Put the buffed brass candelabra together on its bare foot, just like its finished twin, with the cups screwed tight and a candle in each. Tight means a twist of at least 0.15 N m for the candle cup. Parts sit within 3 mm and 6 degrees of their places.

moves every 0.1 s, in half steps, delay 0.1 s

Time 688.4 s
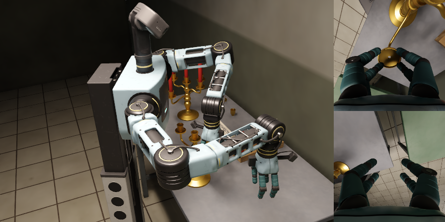C530 R565693457500600500503500400050t519467631i519533631m481533631r481467631e495642426 L532712527500600501557499582029t519521630i519475631m481480630r481525631e551634597

L497526504t500492497i500521493m501513496e501506497
L498516505t499493498i501519494e501510497
L496508505r501480493
L496504502
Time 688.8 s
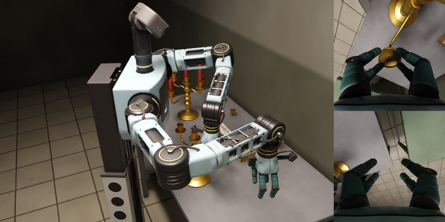C530 R565693457500600500503500400050t519467631i519533631m481533631r481467631e495642426 L532716527499600501558499582029t519521630i519475631m481480630r481525631e551635596

L497500499
L498500496
L502500499
hold
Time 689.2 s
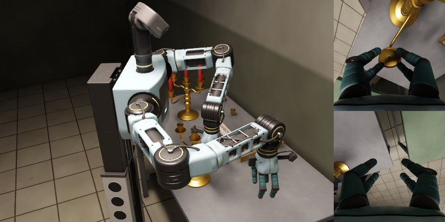C530 R565693457500600500503500400050t519467631i519533631m481533631r481467631e495642426 L532716526500600501558499582029t519521630i519475631m481480630r481525631e551635595

L501500506
L499500507
L497504506
L496510502
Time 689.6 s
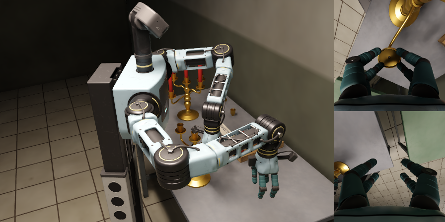C530 R565693457500600500503500400050t519467631i519533631m481533631r481467631e495642426 L533716527500600501558499582029t519521630i519475631m481480630r481525631e551635596

L496514500
L497516499
L498512501
hold
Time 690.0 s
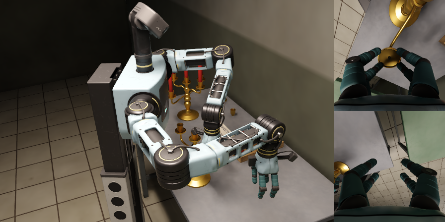C530 R565693457500600500503500400050t519467631i519533631m481533631r481467631e495642426 L532718527500600501557499582030t519522630i519475631m481479630r481525631e551637595

L497502504
hold
hold
hold
Lt500492498i500515495m500512496r500485495
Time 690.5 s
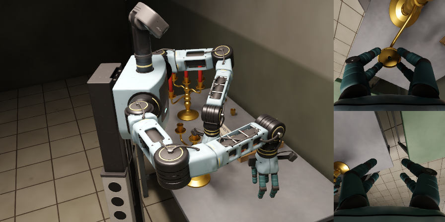C530 R565693457500600500503500400050t519467631i519533631m481533631r481467631e495642426 L532719527500600501558499582032t519523631i519475631m481477631r481525631e551637595

Lt500497499i500505499m500505499r500495499
Lt500501500i500499500m500499500r500501500
Lt499503500i500497500m500498500r500503500
Lt499504500i500495500m500496500r500505500
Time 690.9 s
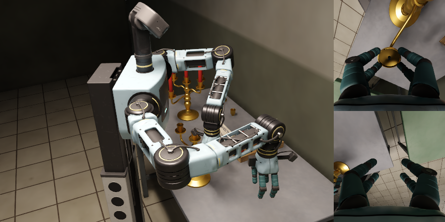C530 R565693457500600500503500400050t519467631i519533631m481533631r481467631e495642426 L532719527500600501558499582036t519526631i519473631m481474631r481527631e551637595

Lt499508500i500492500m500492500r500508500
Lt500507500i500495500m500492500r500506500
Lt500504500m500495500r500503500
Lm500499500
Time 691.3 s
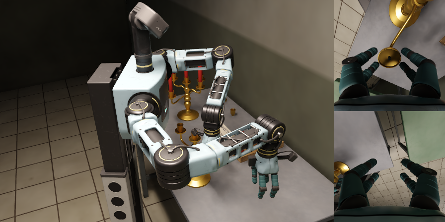C530 R565693457500600500503500400050t519467631i519533631m481533631r481467631e495642426 L532719527500600501558499582050t519533631i519467631m481467631r481533631e551637595

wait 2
L498480501
L499458503
L501424506
L504394511e496446530
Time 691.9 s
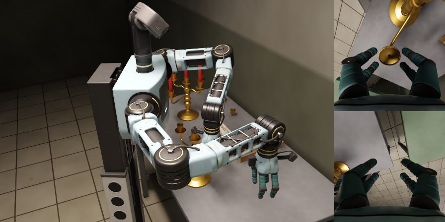C530 R565693457500600500503500400050t519467631i519533631m481533631r481467631e495642426 L532714527500600501557499582050t519533631i519467631m481467631r481533631e551635596

L514374522
L522366536
L536370553
L547380570
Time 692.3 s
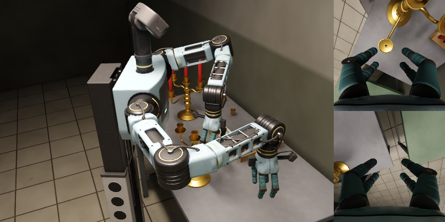C530 R565693457500600500503500400050t519467631i519533631m481533631r481467631e495642426 L535695531500600501557500582050t519533631i519467631m481467631r481533631e550625604

L562396587500500500500e484464600
L570412598e479474607
L577426606e476486609
L580434611e471494605
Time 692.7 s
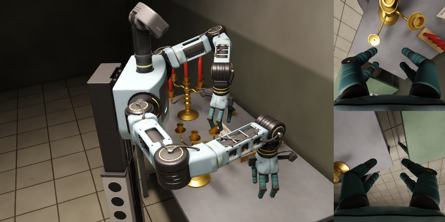C530 R565693457500600500503500400050t519467631i519533631m481533631r481467631e495642426 L546680544500600500558500582050t519533631i519467631m481467631r481533631e548621621

L581438613e468500600
L583440614e464500593
L583440614e463502582
L583440614e463502573
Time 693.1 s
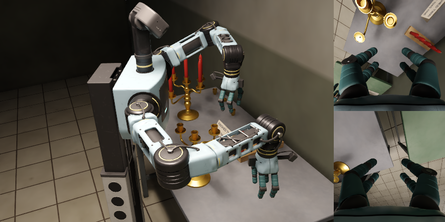C530 R565693457500600500503500400050t519467631i519533631m481533631r481467631e495642426 L558671561500600500558500582050t519533631i519467631m481467631r481533631e542621636

L582440615e464502563
L583440614
L581442613502500499500
L578444608
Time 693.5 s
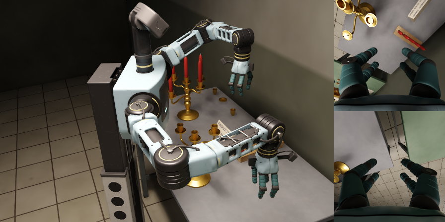C530 R565693457500600500503500400050t519467631i519533631m481533631r481467631e495642426 L571662578500600500558500582050t519533631i519467631m481467631r481533631e537621645

L566452591
L550462571
L530478545
L513488525
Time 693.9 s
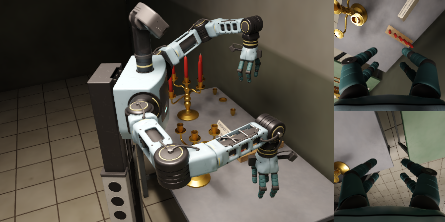C530 R565693457500600500503500400050t519467631i519533631m481533631r481467631e495642426 L580655590500600500558500582050t519533631i519467631m481467631r481533631e535622648

hold
L500498504500500500500
hold
hold
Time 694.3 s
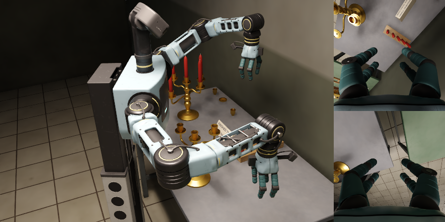C530 R565693457500600500503500400050t519467631i519533631m481533631r481467631e495642426 L581655591500600500558500582050t519533631i519467631m481467631r481533631e535622648

hold
B501504505
B502512515
B503521527
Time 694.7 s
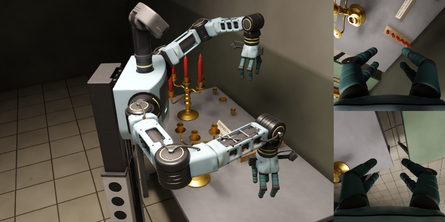C530 R567693459500600501505501400050t519467631i519533631m481533631r481467631e498642428 L581655594500600501556500583050t519533631i519467631m481467631r481533631e534622651

B504529539
B505537549
B506544558
B506551566
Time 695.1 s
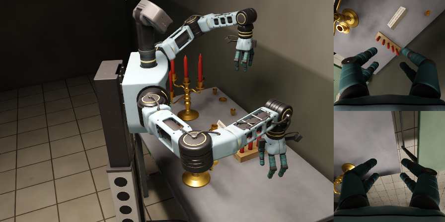C530 R582693489500600500518500402050t519467631i519533631m481533631r481467631e517642448 L578655624499600500545500589050t519533631i519467631m481467631r481533631e523622674

B506556573
B506560578
B506562582
B506564584
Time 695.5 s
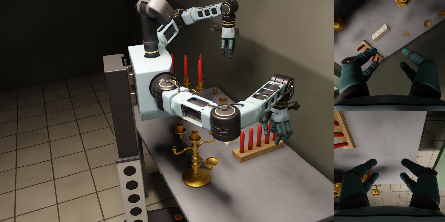C530 R597693541499600500539500408050t519467631i519533631m481533631r481467631e542642487 L563655672499600500525500597050t519533631i519467631m481467631r481533631e499622709

B506564585
B506563583
B506561580
B506557575
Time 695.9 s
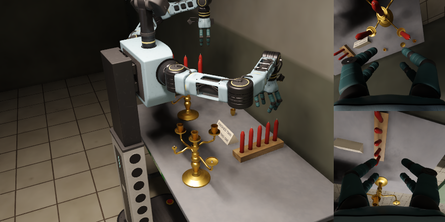C530 R599693599500600500559500419050t519467631i519533631m481533631r481467631e559642533 L536655719500600500501500600050t519533631i519467631m481467631r481533631e465622739

B506552569
B506546561
B505540552
B504532542
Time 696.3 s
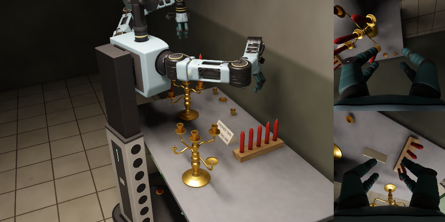C530 R592692643500600499573500431050t519467631i519533631m481533631r481467631e565642570 L509655749500600499483501599050t519533631i519467631m481467631r481533631e436622756

B503524532
B503515521
hold
hold
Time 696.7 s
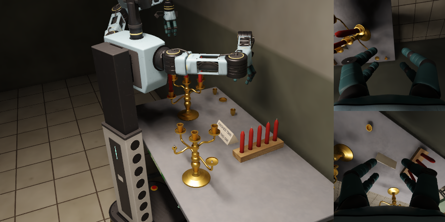C530 R587692658500600499577500436050t519467631i519533631m481533631r481467631e565642584 L497655759500600499477501597050t519533631i519467631m481467631r481533631e424622761

hold
hold
hold
hold
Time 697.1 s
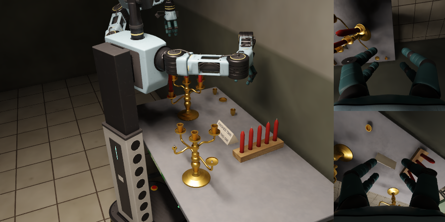C530 R588693657500600500577500436050t519467631i519533631m481533631r481467631e565642584 L498655758500600500477500597050t519533631i519467631m481467631r481533631e425622761

hold
hold
hold
R498510508500488500500t500506500i500494500m500494500r500506500
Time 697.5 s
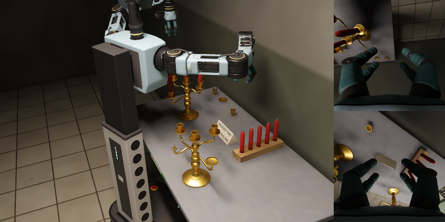C530 R588693657500600500577500436050t519467631i519533631m481533631r481467631e565642584 L498655758500600500477500597050t519533631i519467631m481467631r481533631e425622761

R495522523500474500500t500501500i500498500m500498500r500502500
R490542549500450500500t500506499i500491499m500491499r500509499
R488560570500430500500t500505500i500495500m500495500r500505500
R485574586502412499500i500495500m500495500r500505500
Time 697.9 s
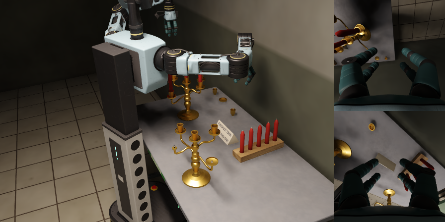C530 R588698663499600499588500453038t519473631i519526631m481526631r481474631e567643589 L498655758500600500477500597050t519533631i519467631m481467631r481533631e425622761

R486584595502402499500t500504500i500496500m500496500r500504500
R483588598502398499500t500502500e512528596
R484590600502396499500t500507499i500490498m500490498r500510498
R484592596504394498500t500502500i500497500m500497500r500503500
